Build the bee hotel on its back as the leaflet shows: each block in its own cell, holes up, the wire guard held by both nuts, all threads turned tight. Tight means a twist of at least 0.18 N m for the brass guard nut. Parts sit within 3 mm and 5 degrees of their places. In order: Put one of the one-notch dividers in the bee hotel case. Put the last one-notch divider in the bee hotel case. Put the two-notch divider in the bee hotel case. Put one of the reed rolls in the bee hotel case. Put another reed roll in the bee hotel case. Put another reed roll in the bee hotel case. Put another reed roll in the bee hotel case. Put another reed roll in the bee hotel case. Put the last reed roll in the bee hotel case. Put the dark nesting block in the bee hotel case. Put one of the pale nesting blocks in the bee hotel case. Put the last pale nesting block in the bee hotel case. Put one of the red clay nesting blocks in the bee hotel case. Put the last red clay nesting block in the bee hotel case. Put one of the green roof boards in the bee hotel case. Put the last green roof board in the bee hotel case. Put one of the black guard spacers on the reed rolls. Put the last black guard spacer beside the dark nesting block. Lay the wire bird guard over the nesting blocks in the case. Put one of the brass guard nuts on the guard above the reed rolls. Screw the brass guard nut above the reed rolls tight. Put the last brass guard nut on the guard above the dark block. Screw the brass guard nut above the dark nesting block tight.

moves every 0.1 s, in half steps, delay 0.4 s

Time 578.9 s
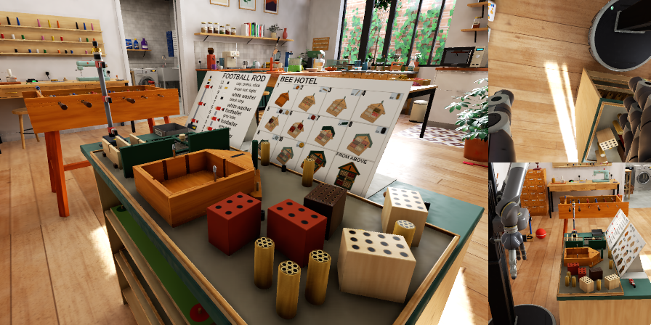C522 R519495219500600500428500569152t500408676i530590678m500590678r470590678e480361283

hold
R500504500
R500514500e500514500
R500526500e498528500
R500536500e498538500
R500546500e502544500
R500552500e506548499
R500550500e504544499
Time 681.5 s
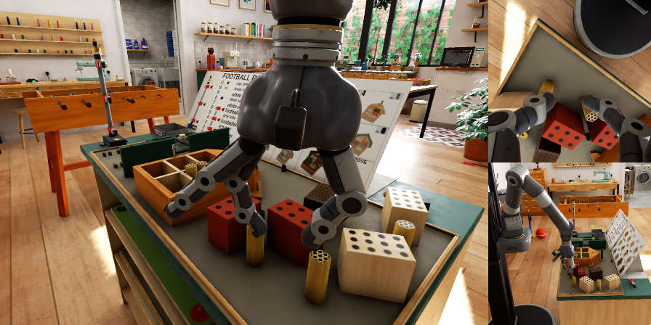C522 R513546316496600501404496529039t500468676i530625657m500530678r470625657e478398269

hold
R500500500
hold
R497498507500496500500
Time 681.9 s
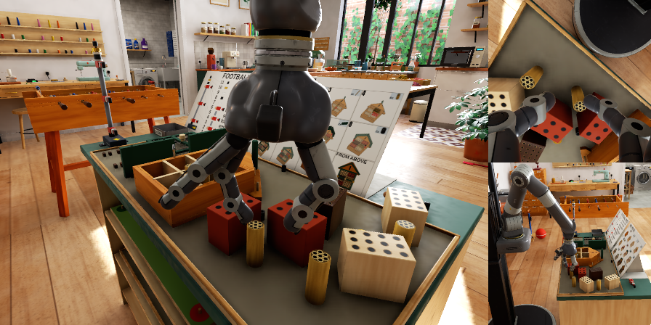C522 R509547324496600501403496524039t500468676i530625657m500530678r470625657e480399273

R496494511500488500500
R493494519500480500500
R490496524500474500500
R488500526500472500500
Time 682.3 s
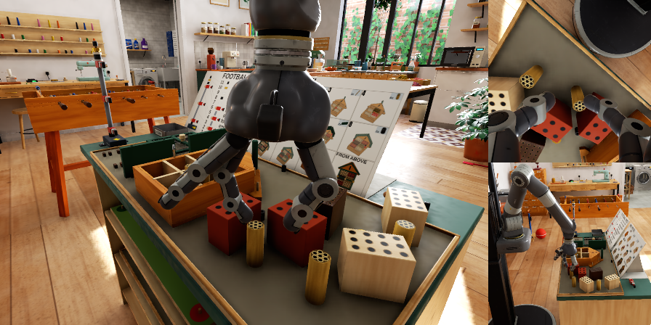C522 R509547324496600501403496523039t500468676i530625657m500530678r470625657e480399273

R488502528500472500500
R491504522500478500500
R494506513500486500500
R497504507
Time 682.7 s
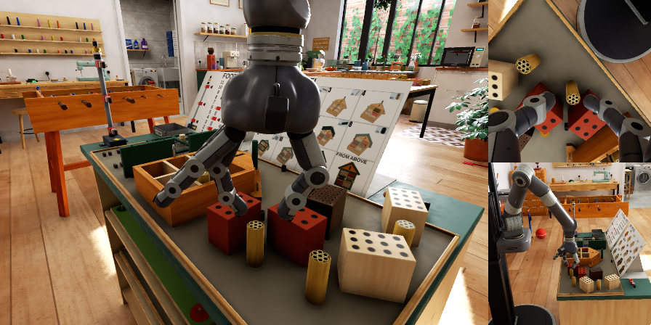C522 R508546328496600500400496507039t500468676i530625657m500530678r470625657e480399275

R500502502502498500500
R500500500
hold
R500502500t500503500m500498500
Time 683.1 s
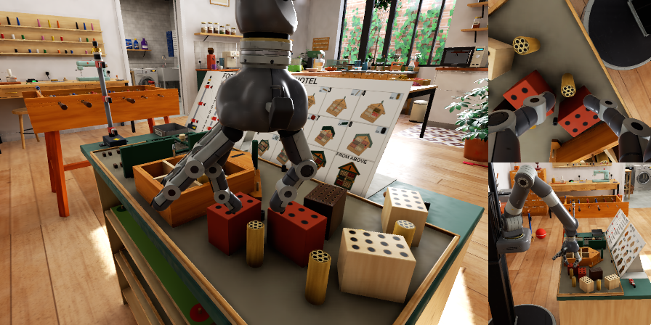C522 R506547332496600499400496492039t500468676i530625657m500530678r470625657e482401277

R500510500i500499501m500494499r500499501
R500520498500500502500i500500499m500498500r500499500
R500530500t500504499i500498501m500493498r500499501
R500538500t500500501i500501499m500501500r500501499
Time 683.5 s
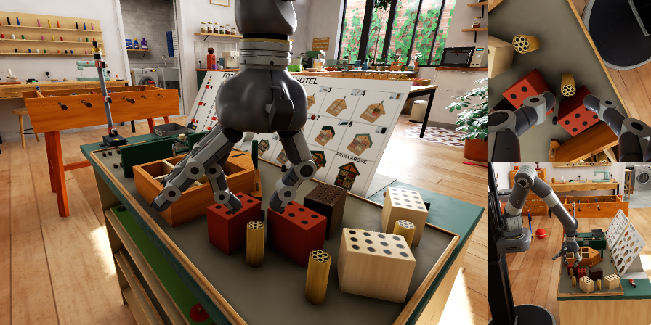C522 R506547333496600500400496491039t500468676i530625657m500530678r470625657e482401277

R500534500r500504496
R498526500t500499500m500503501r500503497
hold
R500502500r500504497
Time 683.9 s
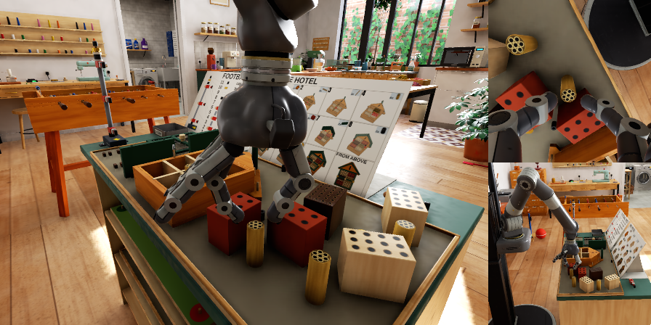C522 R506553332495600500400495491030t500471675i530623658m500525677r470622660e486404278

R500500500
Rt500504500m500497500r500502498
Rm500496500
hold
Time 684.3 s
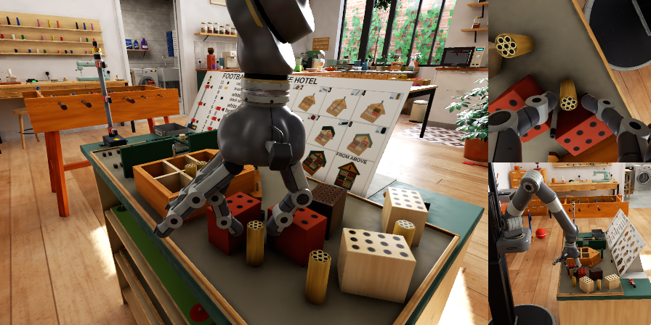C522 R506557332495600500400495492033t500471676i530625657m500527678r470622659e489407280

Rt500504500m500496500
Rt500504499i500498502m500493498r500498502
Rt500502500i500500501m500498500r500499500
Rt500503499i500498502m500494498r500498502
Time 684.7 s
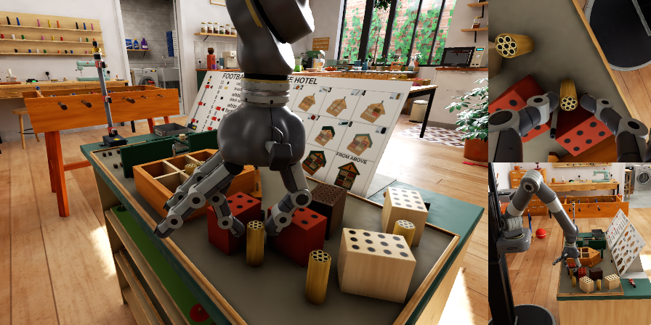C522 R506557332496600500400496491028t500473675i530625657m500524678r470625657e489407280

Rt500509497i500495504m500487496r500494505
R500498500t500512496i500491507m500482493r500492506
R500488500t500511496i500491507m500485494r500492506
R500476500i500494504m500485495r500492506e487490484
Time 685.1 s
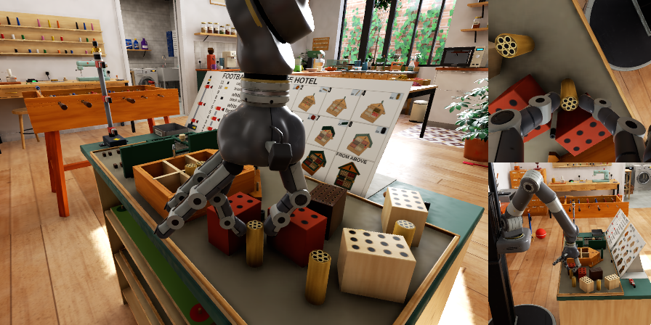C522 R506557332496600500400496491023t500475675i530625657m500522678r470623658e489407280

R500472500t500510497i500497502m500486495r500492505
R500474500t500509498m500487496r500492505
R500484500i500502499r500492505
Rt500508497m500488496r500492505
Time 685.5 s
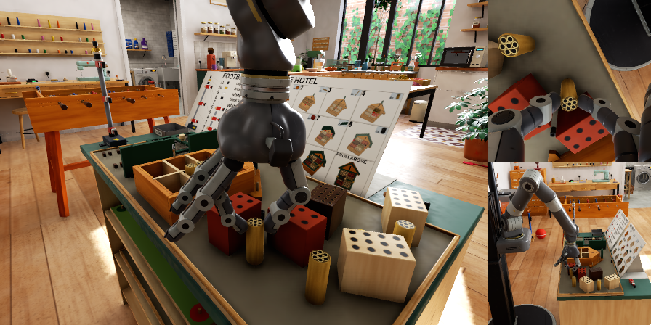C522 R506556333496600500400496491020t500476675i530611668m500520677r470616664e489406280

Rt500507497m500489496r500492505
Rt500506498m500490497r500491504
R500498500t500505498m500491497r500494503
R500484500r500495502
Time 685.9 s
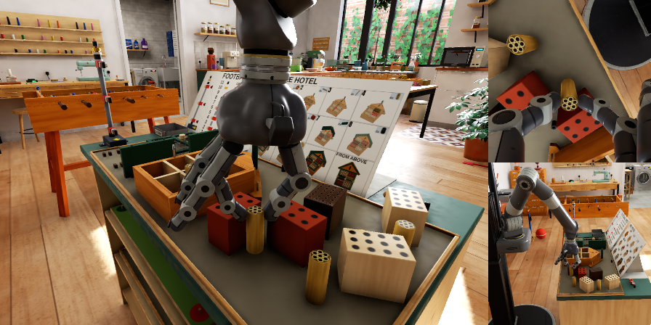C522 R506551332496600500400496491021t500477676i530606672m500521677r470606670e485403277

R498466502500502500500
R495442509500508500500t500506498
R493426517500514500500
R485422535500518500500
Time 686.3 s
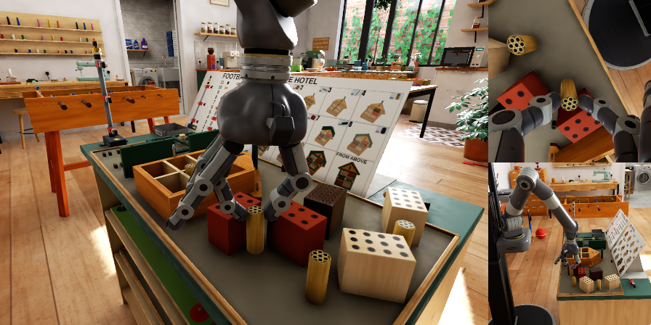C522 R506551332496600500400496491021t500476675i530608670m500521677r470597675e485403277

R476430554500518502500
R469450574500520502500
R465470585500522502500
R462486591500522502500
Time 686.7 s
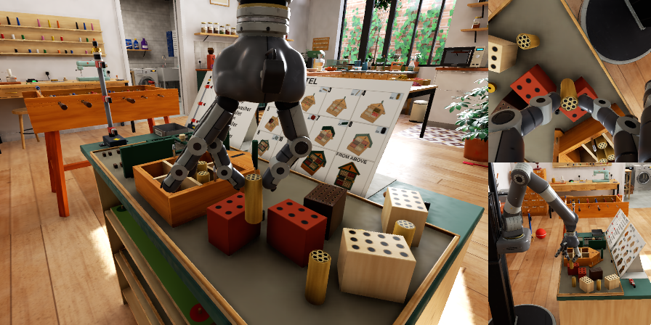C522 R505539334496600501400496497021t500476675i530608670m500521677r470595676e477397275

R462496591500520502500
R462504591502518500500
R463508589502518500500
R466520578502516500500
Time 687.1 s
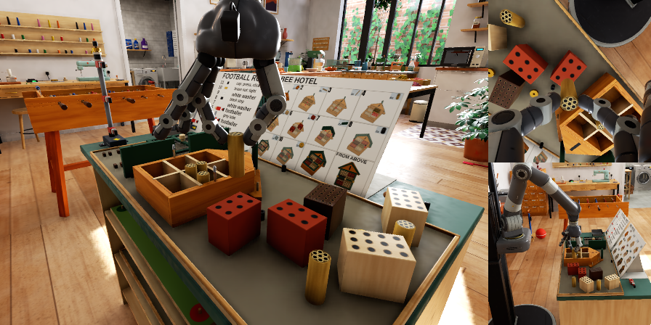C522 R497527352496600501401495515021t500476675i530608670m500521677r470595676e470392282

R472532563502514500500
R486536537
R496534511e523520517
R500520498
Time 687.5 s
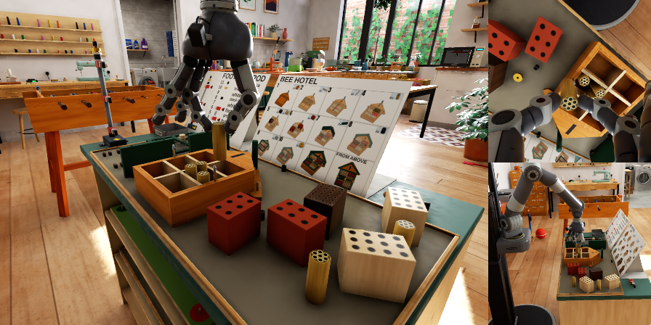C522 R490528370496600502404495528021t500476675i530608670m500521677r470595676e473395296

hold
R500500500500500500500
hold
R500500500
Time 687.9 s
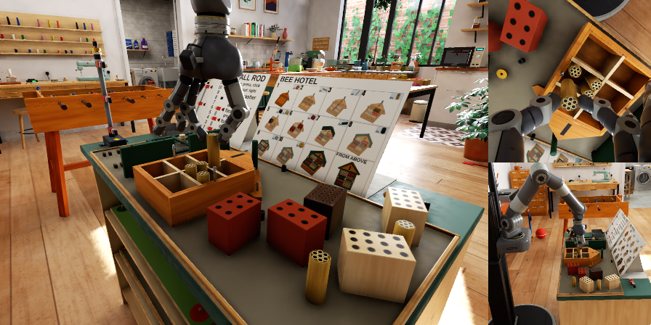C522 R486535379496600502406495534021t500476675i530608670m500521677r470595676e478400305

hold
R498500500500500502500
hold
R500502502500500502500
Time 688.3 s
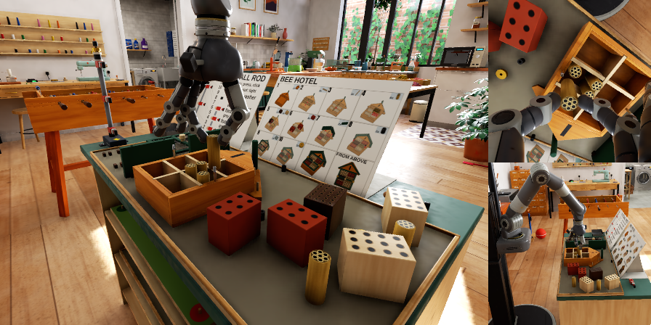C522 R486536379496600503406495534021t500476675i530608670m500521677r470595676e479400305

R500504502
R500510500
R500516500
hold
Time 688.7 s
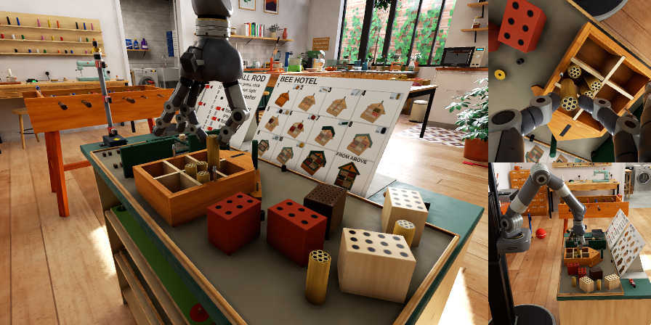C522 R485536379495600503406494534021t500476675i530608670m500521677r470595676e479400305

R500502500
hold
hold
R500510500
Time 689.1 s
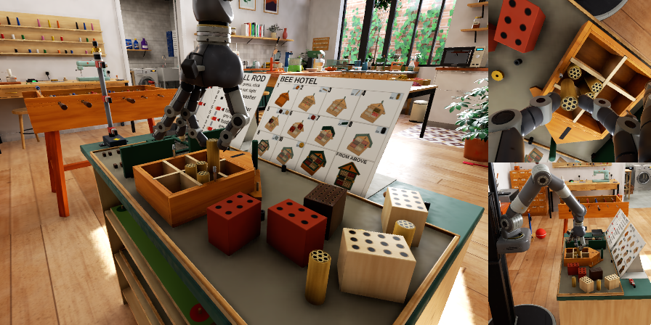C522 R485539379494600503406494534021t500476675i530608670m500521677r470595676e481402306

R500520500
R502530500
R502536498
R500540498
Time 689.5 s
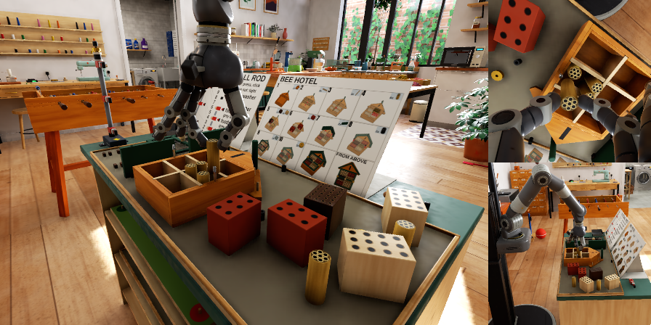C522 R485539379494600503406494534021t500476675i530608670m500521677r470595676e481402306

R502540498
R502532500
R500522500t500505499m500493498
R500510500t500502499m500498499
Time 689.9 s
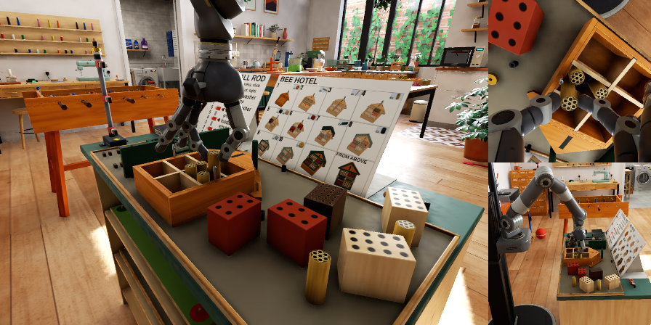C522 R486546379494600503406494534021t500476675i530608670m500521677r470595676e483405308

Rt500499500m500501500
Rt500498500m500502500
Rt500497500m500503500
Rt500497500m500502500
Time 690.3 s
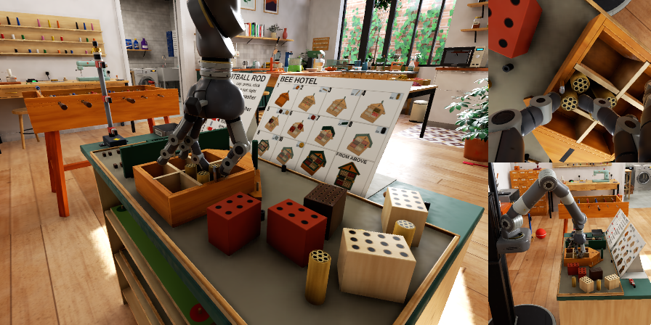C522 R486553379494600503406494534021t500476675i530608670m500521677r470595676e486409312

Rt500498500i500502499m500502500r500504498
Ri500508494m500502500r500515492
Rt500499500i500507495r500520489
Ri500513490r500519488
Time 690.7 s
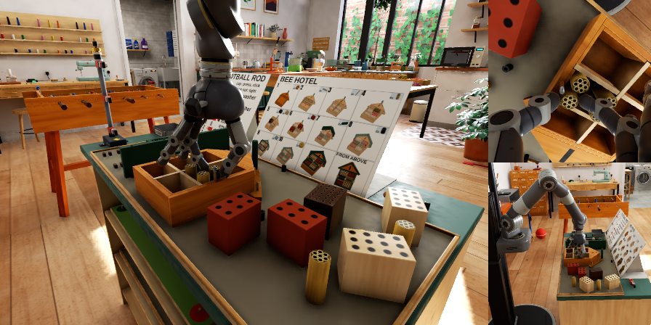C522 R486553379494600503406494534027t500474675i530608670m500524678r470595676e486409312

Rr500514490
Ri500509492r500510492
Ri500505496r500507494
R500498498t500496500i500505496m500504500
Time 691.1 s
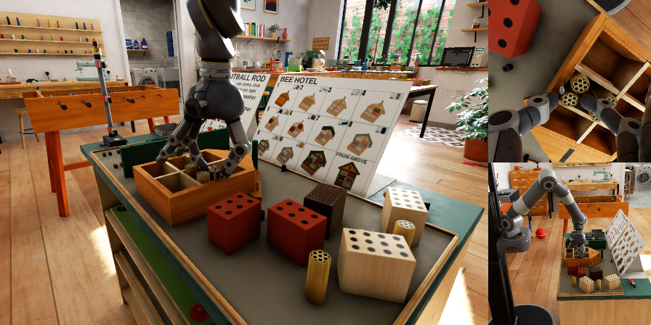C522 R486553379494600503406494534030t500472676i530612668m500526678r470607670e486409312

R500484498
R503468495i500502498r500501499
R515454477
R529448455500498500500
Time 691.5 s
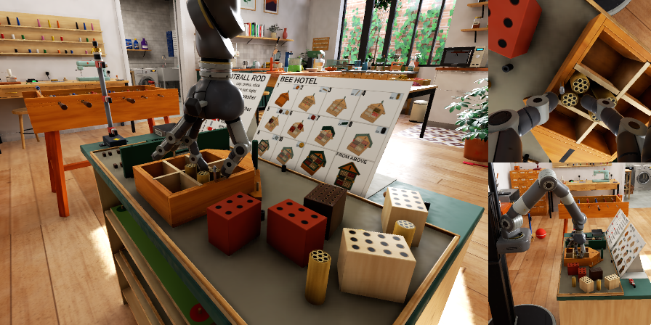C522 R486553379494600503406494534031t500472676i530622659m500526678r470623658e486409312

R540460433
R548478421500498500500
R552492417498498500500i500503497
R553498415498498500500
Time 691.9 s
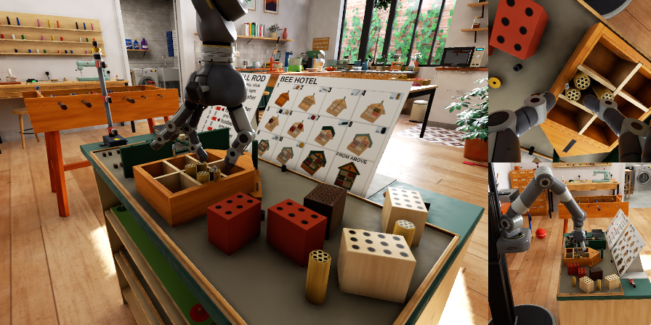C522 R488545375495600503406494534038t500468676i530623659m500530678r470624657e484405307

R553500415
R551500415498498498500e499500443
R552500417e497502446
R554500417498498500500
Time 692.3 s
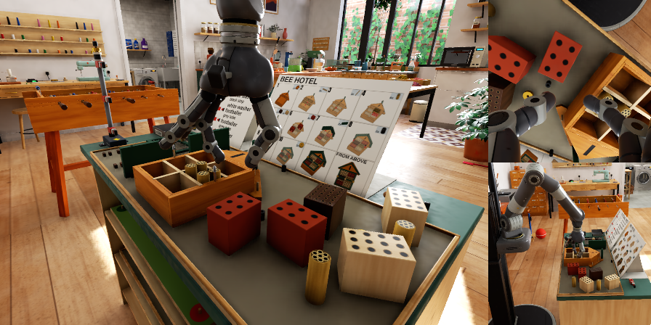C522 R499540358495600503405494532039t500468676i530623659m500530678r470624657e481400293

R554502417
R552506417500498498500
R548514421
R542522431498498498500
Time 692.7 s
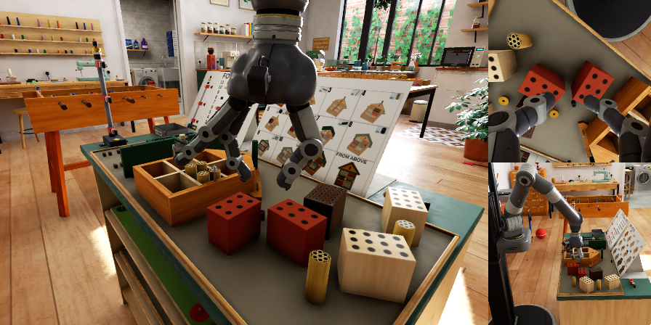C522 R511540339495600502405495531039t500468676i530622659m500530678r470624657e480399280

R529528453
R515528477
R505518493
hold
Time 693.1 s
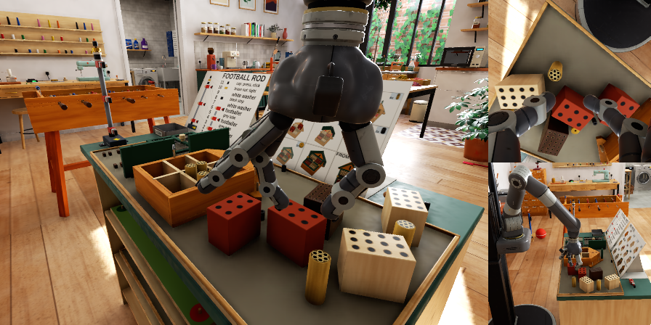C522 R521542323496600502405495529039t500468676i530622659m500530678r470624657e481401269

hold
hold
hold
R500510500t500501500i500502498m500498500
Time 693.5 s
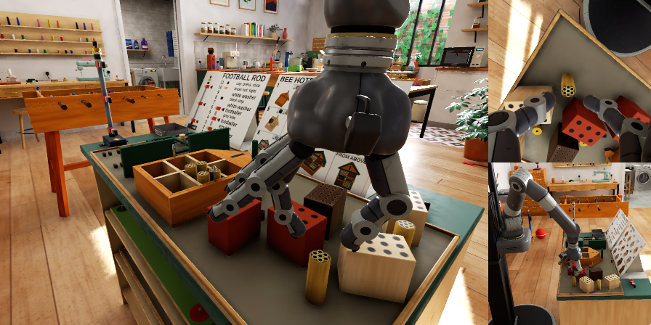C522 R525547316496600501404496529039t500468676i530622659m500530678r470624657e484404267

R498522500t500506499i500500499m500491498r500497503
R500532502t500502500i500502498m500497500r500500501
R500538500t500507498i500501499m500490497r500496504
R500532500t500499500i500503497m500503501r500501499
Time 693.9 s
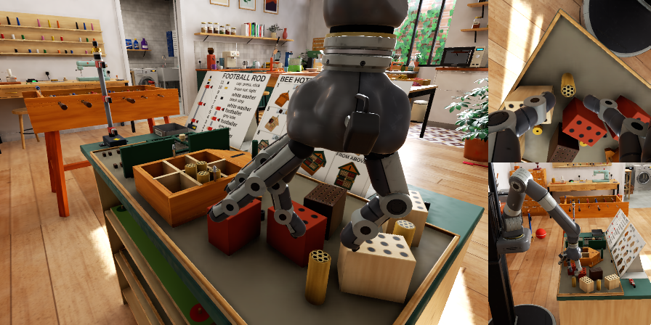C522 R525547316496600501404496529039t500468676i530622659m500530678r470624657e484404267

R500524500t500499501i500505496
R500512502r500504496
Rr500504496
Ri500504496
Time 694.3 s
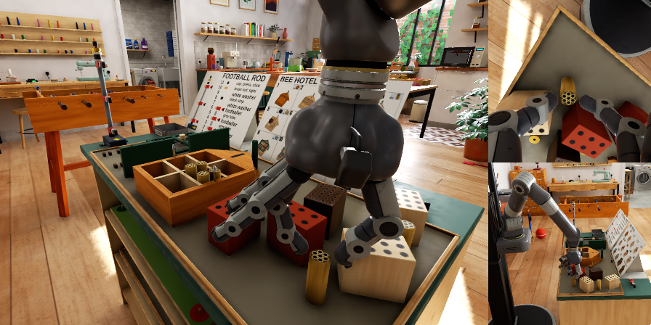C522 R525554316496600501404496529029t500471675i530620661m500524677r470623658e488408268

Rt500504500m500496500r500503497
Rt500505500
Rt500505500i500503497m500496500
Rt500502499
Rt500508498i500501499m500489497r500502498
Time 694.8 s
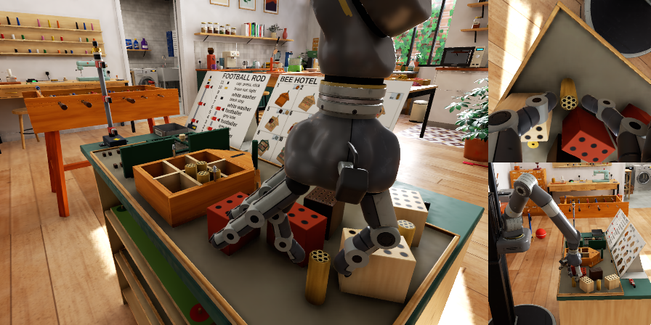C522 R525557316496600501404496529034t500470676i530622659m500527678r470621660e490410269

Rt500502499i500504497m500498499r500504496
Rt500506498i500502498m500492497r500502498
Rt500510497i500498502m500486495r500498501
R500498500i500492506m500485495r500495504
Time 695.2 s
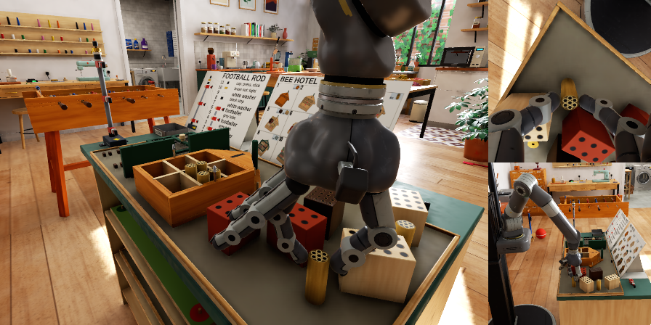C522 R525557316496600501404496529025t500475676i530621660m500523678r470620661e490409269

R500488500t500510497r500494505
R500476500i500492506r500496503
R500472498t500509497i500492505r500497502
R500474500t500508498i500492505m500487496r500497502
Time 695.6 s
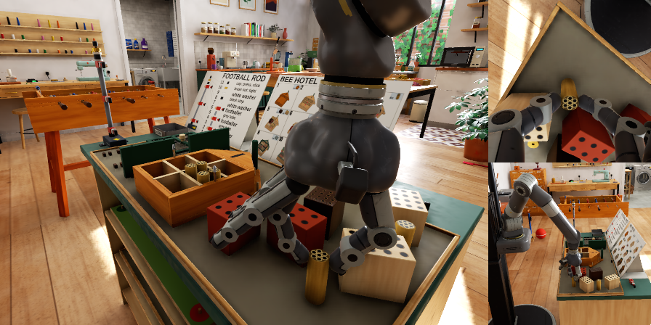C522 R525557316496600501404496529021t500477675i530622660m500521677r470618663e490409269

R498484500i500492505m500488496
Ri500492505r500498501
Rt500507498i500492505m500489497r500498501
Ri500493503m500490497r500498501
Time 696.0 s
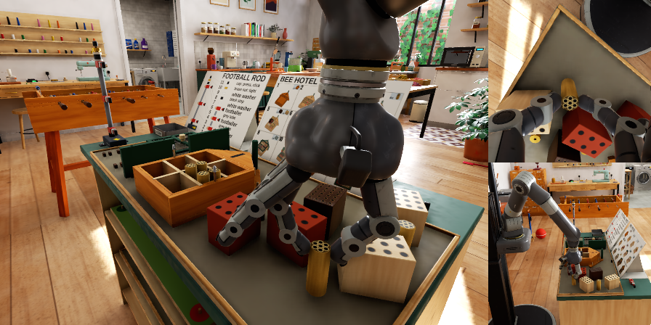C522 R525553316496600501404496529021t500477675i530612667m500521677r470610669e487407268

R500498502500498500500t500506498i500496502m500491497r500496502
R500482502500496500500t500505498i500497501m500492497r500496502
R498464502500492500500i500497501m500492498r500496502
R491440509500486500500m500493498r500496502
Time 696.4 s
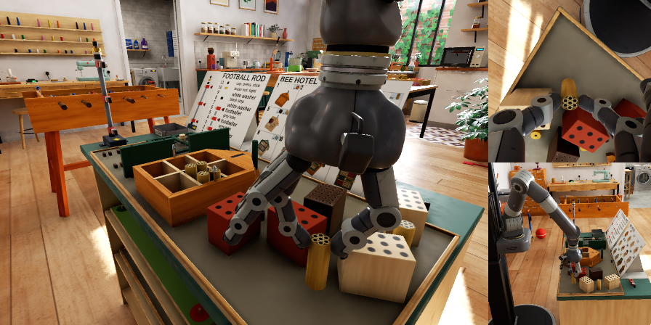C522 R525551316496600501404496529021t500477676i530602673m500521677r470607671e486406268

R485422521500480500500r500496502
R470422539500474502500r500496502e456464501
R456434558500470502500e463472510
R448456571500468502500m500492498r500497501
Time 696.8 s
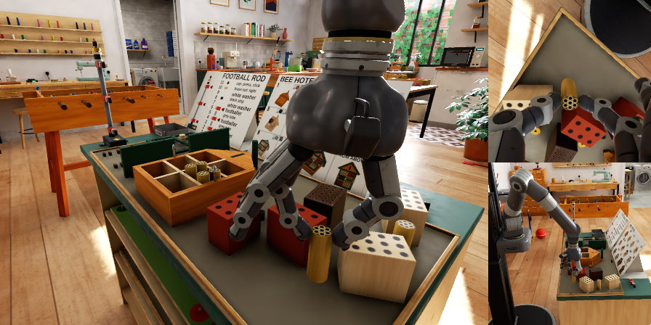C522 R525547316496600501403496525021t500477675i530596676m500522677r470603673e484404267

R442476580500468502500
R440492582500468502500m500492497r500497501
R438498583500466502500
R438500585500466502500
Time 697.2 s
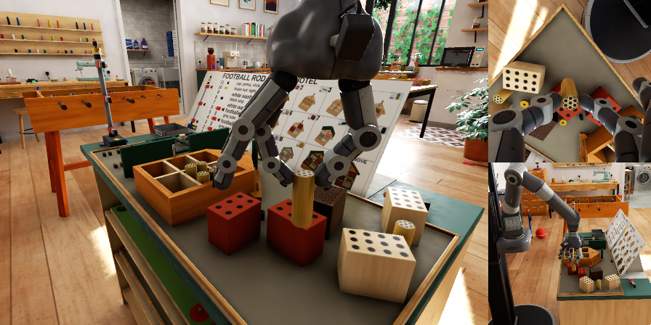C522 R520532323496600501401496510021t500477675i530595676m500522678r470599675e473396268

R438500585500466502500
R438500583500466502500
R438500583502468502500m500490497
R438502585502470502500t500506498
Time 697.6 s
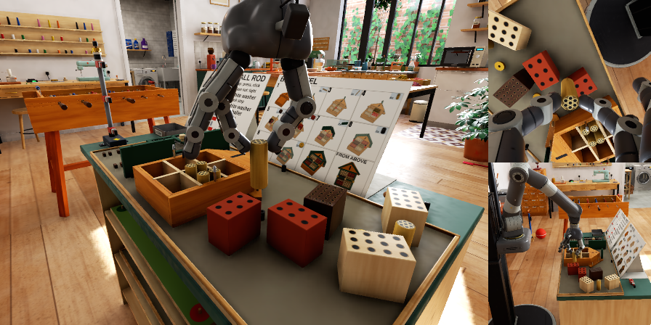C522 R505527342495600499402495481021t500477675i530595676m500522678r470595676e473394276

R438506583500470500500
R443518576500474500500
R450528567502478502500e529532558
R470534541502486502500e527530542
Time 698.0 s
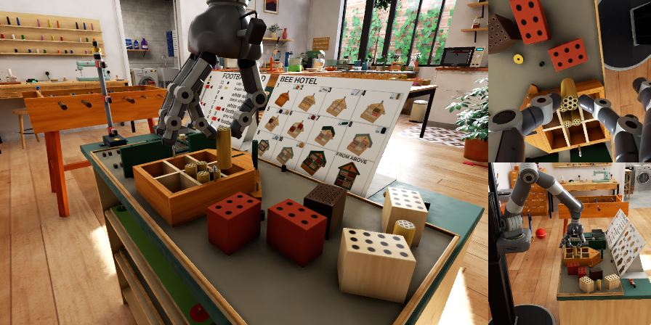C522 R491527361495600498410494456021t500477675i530595676m500522677r470595676e477397287

R488534516502492500500e518522525
R496520503
hold
R502500500
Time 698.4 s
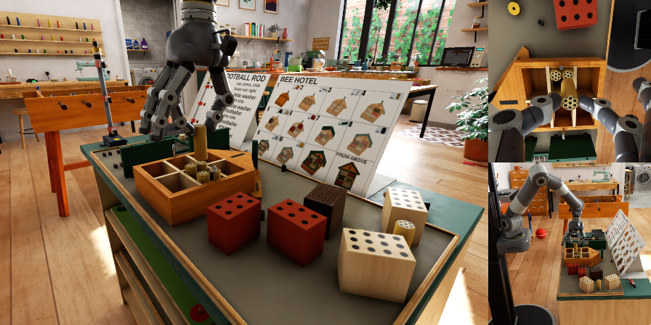C522 R478531378495600496421494439021t500477675i530595676m500522677r470595676e483403302

hold
hold
hold
R500500500498500500500
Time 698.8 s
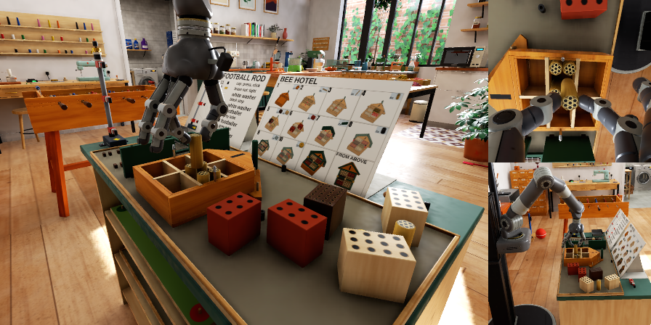C522 R477536380495600497424494436021t500477675i530595676m500522677r470595676e485405305

R500504500
R500512500
R500516500
R500512500
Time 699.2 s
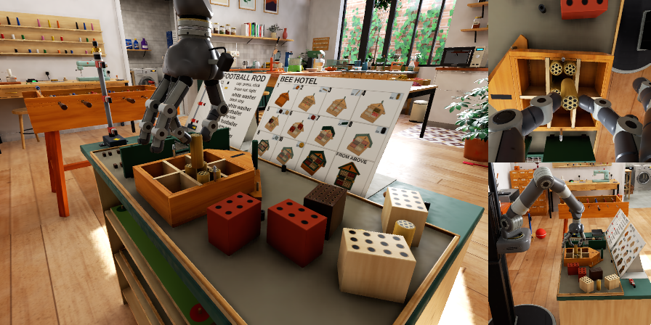C522 R477536380495600497424494436021t500477675i530595676m500522677r470595676e485406305

hold
hold
hold
R500510500
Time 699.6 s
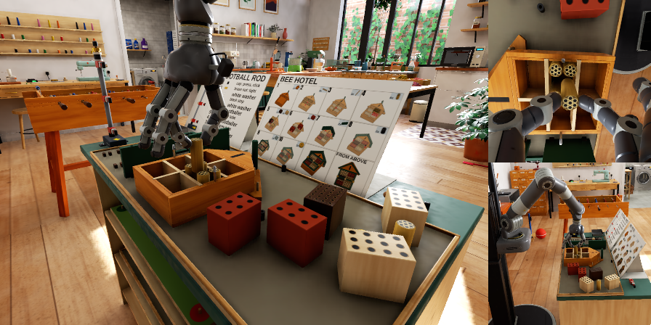C522 R477539381495600496424494436021t500477675i530595676m500522677r470595676e486407307

R500522498
R498534498
R498540498
R500544498
R500542498
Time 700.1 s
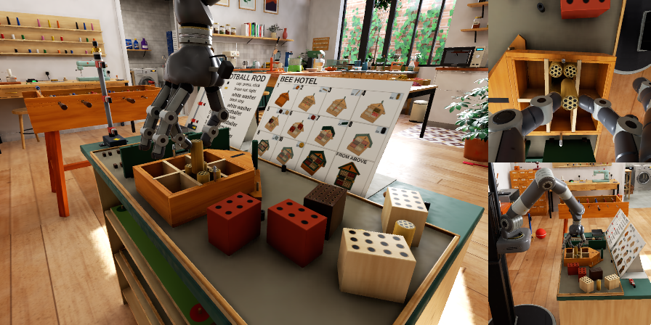C522 R477539381495600496424494436021t500477675i530595676m500522677r470595676e487408308

R500534498500500500500
R498526498t500504499m500493498
Rt500501500m500498500
R500504500t500499500m500501500
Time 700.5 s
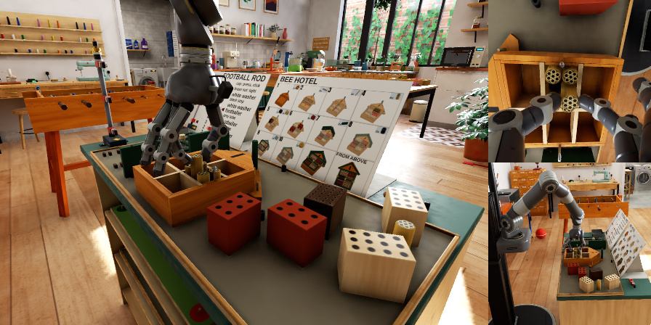C522 R476549380495600496424493436021t500477675i530595676m500522677r470595676e489412311

R500500498t500498500m500502500
Rt500497500m500503500
hold
Rt500497500i500504498r500504498
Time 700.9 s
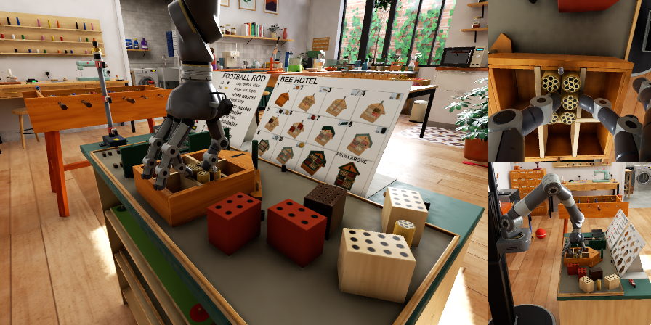C522 R476554380495600496424493436022t500477675i530595676m500522678r470595676e491415314

Ri500515492m500501500r500516492
Rt500498500i500520489m500501500r500517491
Ri500519488r500519487
Ri500515489m500501500r500515489
